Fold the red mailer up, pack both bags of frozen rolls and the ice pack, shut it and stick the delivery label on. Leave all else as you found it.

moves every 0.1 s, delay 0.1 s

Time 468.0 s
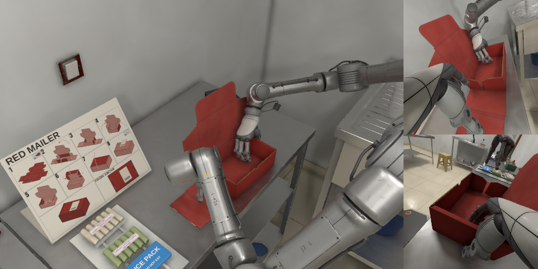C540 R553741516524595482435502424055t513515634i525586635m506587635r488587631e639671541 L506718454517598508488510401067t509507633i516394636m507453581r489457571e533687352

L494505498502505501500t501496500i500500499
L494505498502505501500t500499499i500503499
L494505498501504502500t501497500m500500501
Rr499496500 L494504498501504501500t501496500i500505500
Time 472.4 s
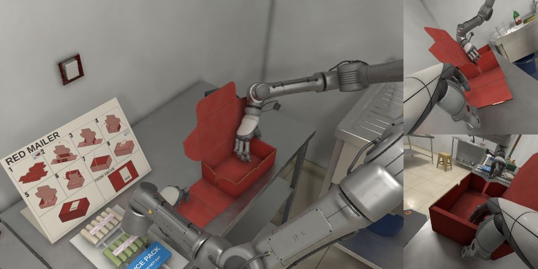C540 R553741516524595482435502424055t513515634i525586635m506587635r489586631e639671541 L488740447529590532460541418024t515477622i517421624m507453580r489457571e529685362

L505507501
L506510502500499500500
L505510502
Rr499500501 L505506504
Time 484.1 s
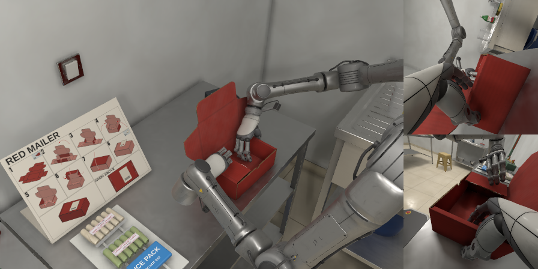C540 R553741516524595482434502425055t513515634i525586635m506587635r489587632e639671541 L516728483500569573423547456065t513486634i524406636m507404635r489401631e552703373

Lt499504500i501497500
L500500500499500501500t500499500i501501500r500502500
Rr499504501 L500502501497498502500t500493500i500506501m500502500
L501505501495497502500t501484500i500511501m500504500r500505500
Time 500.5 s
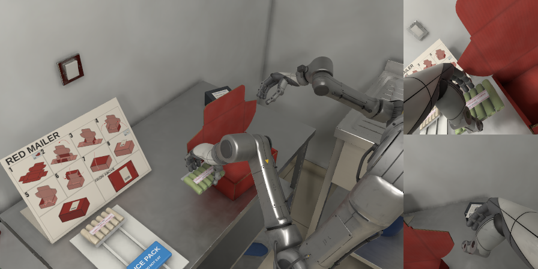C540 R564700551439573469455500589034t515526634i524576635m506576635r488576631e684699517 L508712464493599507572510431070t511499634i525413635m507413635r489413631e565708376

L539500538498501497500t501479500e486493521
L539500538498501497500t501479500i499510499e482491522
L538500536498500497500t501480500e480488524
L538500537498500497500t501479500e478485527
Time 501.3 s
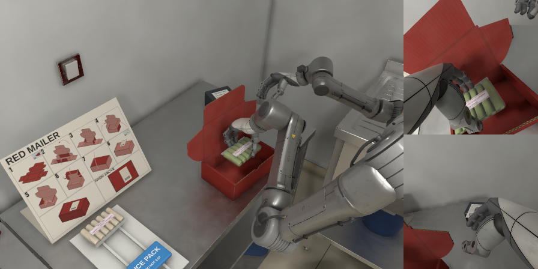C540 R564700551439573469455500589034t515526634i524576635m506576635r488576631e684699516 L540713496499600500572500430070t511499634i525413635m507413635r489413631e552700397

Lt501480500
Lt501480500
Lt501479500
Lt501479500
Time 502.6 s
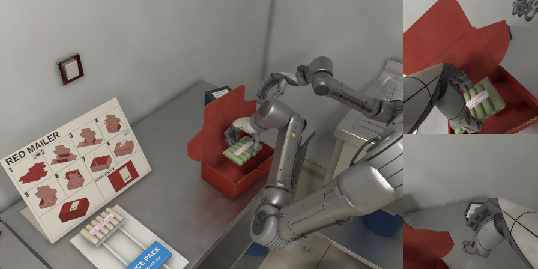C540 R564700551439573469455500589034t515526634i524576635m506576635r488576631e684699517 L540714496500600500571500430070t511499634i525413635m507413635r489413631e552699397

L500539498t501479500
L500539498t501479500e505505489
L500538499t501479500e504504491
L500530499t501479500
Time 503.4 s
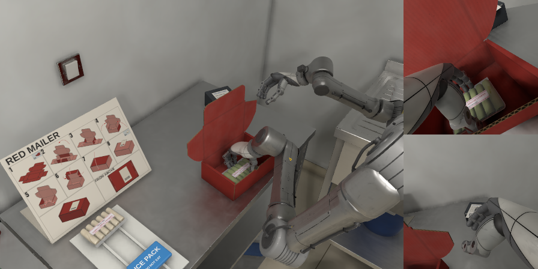C540 R564700551439573469455500589034t515526634i524576635m506576635r488576631e684699517 L540740496500600500571500430071t510499634i525413635m507413635r489413631e557704390

Li500499500m500499500r500499500
L500503498t500501500i500499500m500498500r500499500
Lt500501500i500497500m500497501r500498500
Lt499504500i500495500m500494501r500496500
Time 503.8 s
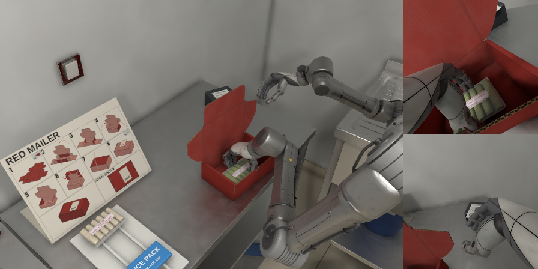C540 R564700551439573469455500589034t515526634i524576635m506576635r488576631e684699517 L540740496499600501571501430074t510501633i525412635m506411635r489411631e557704390

Lt500503500i500496500m500494501r500497500
Lt500501500i500498500m500493501
Lt500498500
Lm500494502
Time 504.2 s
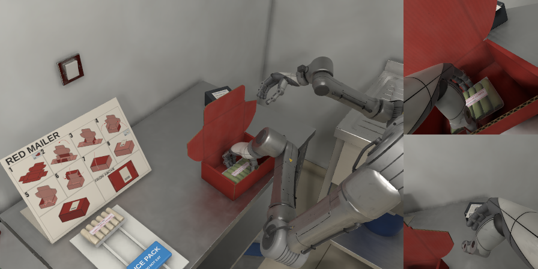C540 R564700551439573469455500589034t515526634i524576635m506576635r488576631e684699517 L540741496499600501571501430080t510504633i525407635m506409634r489408631e557704390

Lt500498500
Lt500498500m500500501
Lt500497500m500503499
L500499498t500497500m500504499
L500484499
L500461499t500498500i500501501
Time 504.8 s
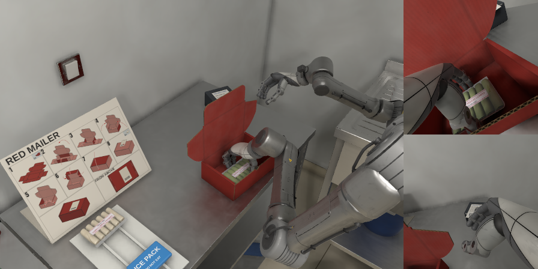C540 R564700551439573469455500589034t515526634i524576635m506576635r488576631e684699517 L540741496500600500571500430078t510500633i525407635m506405636r489408631e557704390

L497448496500500500500t500498500i500500501r500499500e486491509
L494447491501500501500i500496500m500496500r500496500e483490506
L483459479502499502500t500499500i500494499m500494500r500493500
L472476467503499503500t500499500
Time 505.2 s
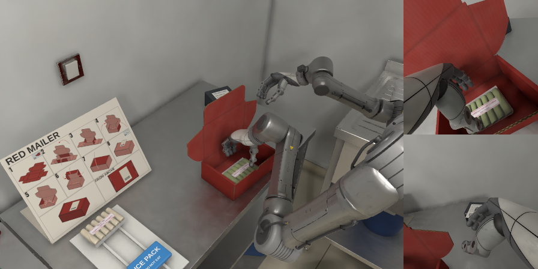C540 R564700551439573469455500589034t515526634i524576635m506576635r488576631e684699517 L538722494499600501571501430076t511498633i525406636m506406635r489406631e552701392

L465488459503499503500i500498500m500498500
L463492458503498504500
L463493458504498504500e487493454
L464493458504498504500t500499500
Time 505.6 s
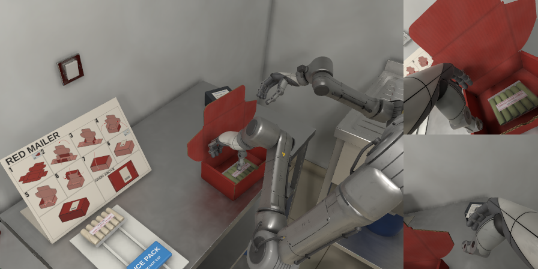C540 R564700551439573469455500589034t515526634i524576635m506576635r488576631e684699517 L527716481495600505572507431080t511497633i525402635m506401635r489401631e547700377

L464494458504498504500
L464494459504499504500
L461494462503499503500t500501500i500499500m500499500
L457495467501498501500t500500501i499500500m500500499e486482469
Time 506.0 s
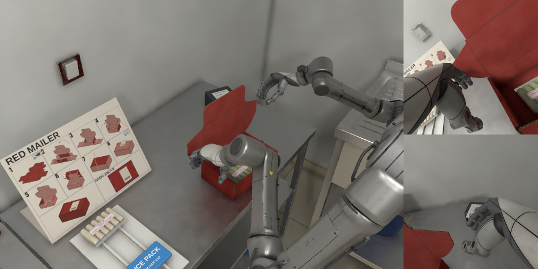C540 R564700551439573469455500589034t515526634i524576635m506576635r488576631e684699517 L510713464489599511573515434079t511497633i525402636m506401635r489401631e544696356

L453497474499497499500t500502500i500498500m500498500r500498500e481479479
L449497480498498498500t500501500i500499500m500499500r500499500
L447498483497498498500t500503500i500497500m500497500r500497500
L448498483497497497500t500501500i500499500m500499500r500499500
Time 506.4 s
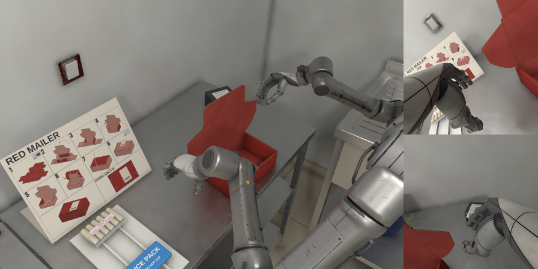C540 R564700551439573469455500589034t515526634i524576635m506576635r488576631e684698516 L488711450489599511575515436082t511498634i525400636m506400635r489400631e536687346

L449497483497497497500t500503500i500497500m500497500r500497500
L449497483497498497500t500501500i500499500m500499500r500499500
L448498483497498497500t499503500i500497500m500497500r500496500
L448498483497498498500t500501500i500499500m500499500r500499500
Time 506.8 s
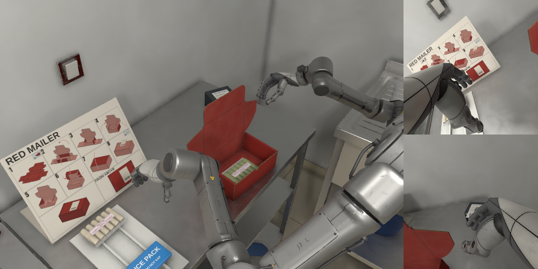C540 R564700551439573469455500589034t515526634i524576635m506576635r488576631e684698516 L465711443495600506578508438087t510501634i525398636m507397635r488397631e527678346

L449497484497497498500t500503500i500496500m500496500r500496500
L449497484497497497500t500501500i500499500m500499500r500499500
L449498484497498497500t499503500i500497500m500496500r500496500
L450498484497498498500
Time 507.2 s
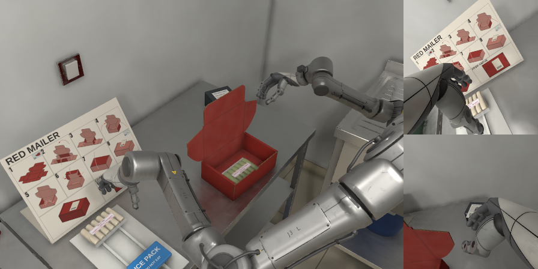C540 R564700551439573469455500589034t515526634i524576635m506576635r488576631e684698516 L442711436500600501580501440093t510504634i525394636m507394635r488394632e518669351

L465498488498498499500r500498500
L486498495
hold
hold
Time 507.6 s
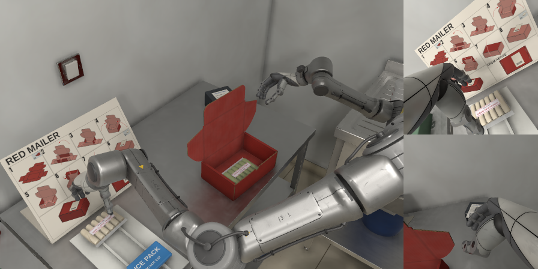C540 R563700551439573469455500589034t515526634i524576635m506576635r488576631e684699516 L427711431503600499581497442098t509506634i525392636m507392635r488391632e512663358

hold
hold
hold
L502499501
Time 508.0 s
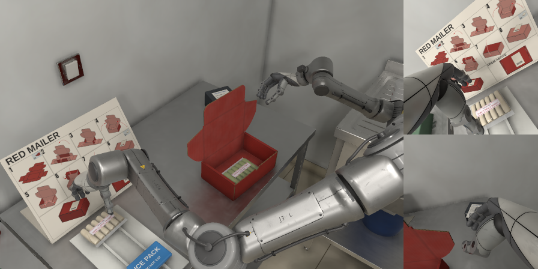C540 R564700551439573469455500589034t515526634i524576635m506576635r488576631e684698516 L427710431503600499582497442098t509506634i525392636m507392635r488391632e513663358

L503499501
hold
hold
hold
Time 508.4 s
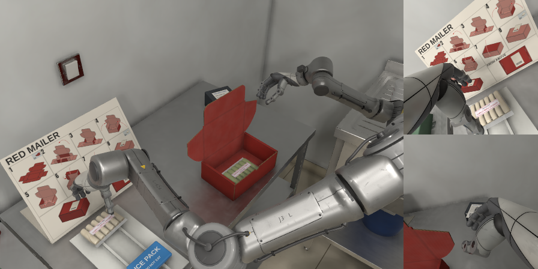C540 R564700551439573469455500589034t515526634i524576635m506576635r488576631e684698516 L428711431502600499581497442098t509506634i525392636m507392635r488391632e513663358

L502516500500500501500
L502532500501500502500
L503540499
L502539499501501502500
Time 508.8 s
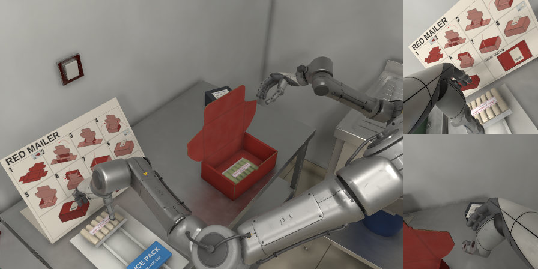C540 R564700551439573469455500589034t515526634i524576635m506576635r488576631e684699516 L428720431501600499581499442098t509506634i525392636m507392635r488391632e514666359

L502538499
L502536499
L502528500
L502517500
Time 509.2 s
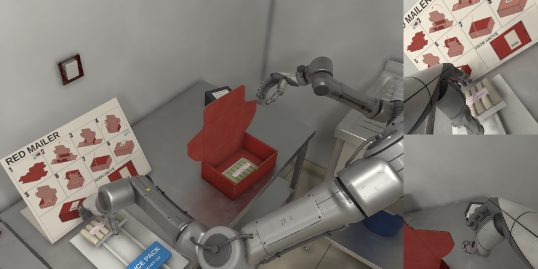C540 R564700551439573469455500589034t515526634i524576635m506576635r488576631e684698516 L428736431500600500581500441098t509506634i525392636m507392635r488391632e518672363

L501507499
hold
hold
Lt500498500i500501500m500502500r500501500
Lt501495500i500504500m500505500r500504500
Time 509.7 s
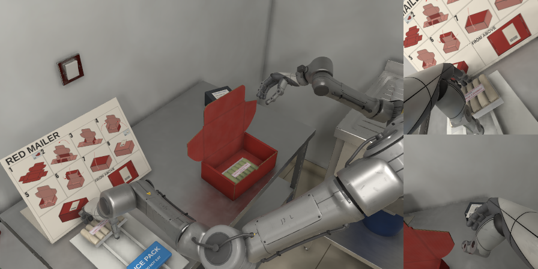C540 R564700551439573469455500589034t515526634i524576635m506576635r488576631e684698516 L428740431500600500581500441098t509506634i525392636m507392635r488391632e519674365

Li500504500m500505500
Lt501496500i500504500m500505500r500504500
Lt501495500i500504500m500505500r500504500
Lt501495500i500504500m500505500r500504500
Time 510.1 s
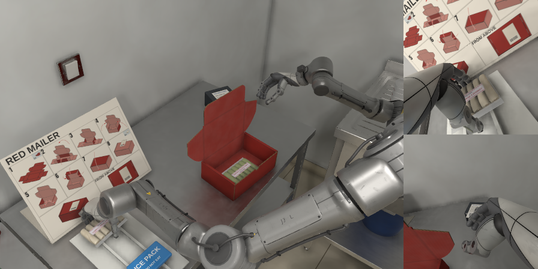C540 R564700551439573469455500589034t515526634i524576635m506576635r488576631e684698516 L428740431500600500581500441087t510500634i525397636m507397635r488395632e519674365

Lt501495500i500504500m500505500r500504500
Lt500501500i500504500m500500501r500504500
Lt500494500i500502500m500501500r500505500
Lt501486501i500504501m500503500
Lt501479500i500507501m500505499r500502500
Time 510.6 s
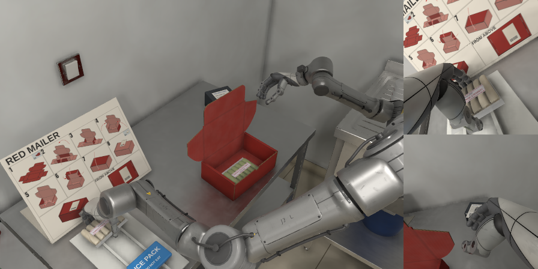C540 R564700551439573469455500589034t515526634i524576635m506576635r488576631e684698516 L428740431500600500581500441081t511498634i525401636m506400636r488402631e519674365

Lt501481500i500508501
Lt500483499i499509500m500506499r500503500
Lt500484499m500506500
Lt500485499i499509500m500506500r500504500
Lt500485499
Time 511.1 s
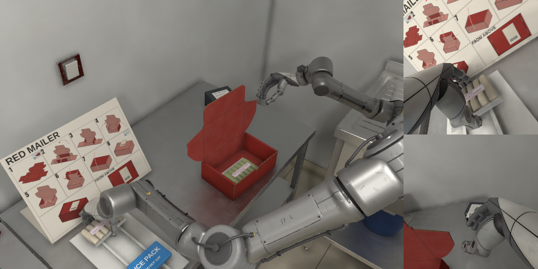C540 R564700551439573469455500589034t515526634i524576635m506576635r488576631e684698516 L428740431500600500581500441074t512493634i524403636m507402635r488402631e519674365

L502498500t499485500
L502486500t499485500r500504500
L501465500t499485500e493488488
L507452501t499485499
L518452504501501501500t499485499
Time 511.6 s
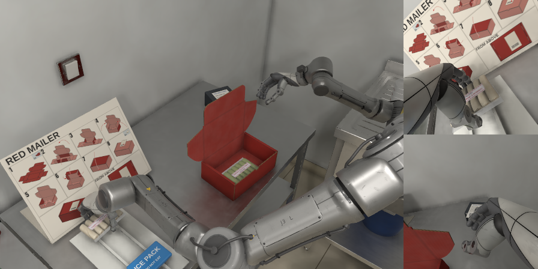C540 R563700551439573469455500589034t515526634i524576635m506576635r488576631e684699516 L428731431499600500581501441074t511493634i524403636m507403635r488403631e518672362

L531463509t499485499
L542478513502502501500t499485499
L550488516502503501500t499485500
L553492516502503501500t498485500
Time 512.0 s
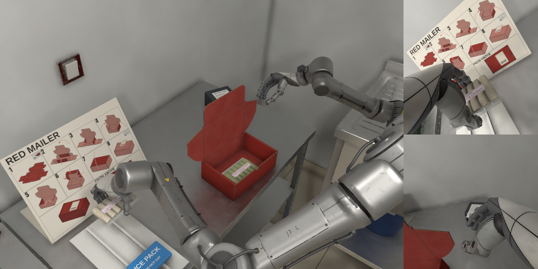C540 R564700551439573469455500589034t515526634i524576635m506576635r488576631e684699517 L442718436497600502580504440074t511493634i524403636m507403635r488403631e519672352

L553493516502503501500t498485499i500507500
L553494516501503501500t498485499
L553494517501503501500t498484499
L553494517502503501500t498485499
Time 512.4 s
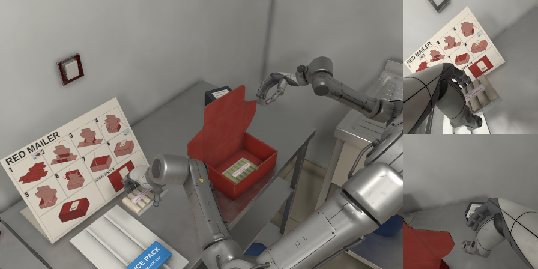C540 R564700551439573469455500589034t515526634i524576635m506576635r488576631e684699517 L464715442495600504577507437074t511493634i525403636m507403635r488403631e527679347

L553494516502503501500t498485499
L553494516502503502500t498485499r501503500
L552494519501503501500t498485499e512514509
L550495522t497485499e509513516
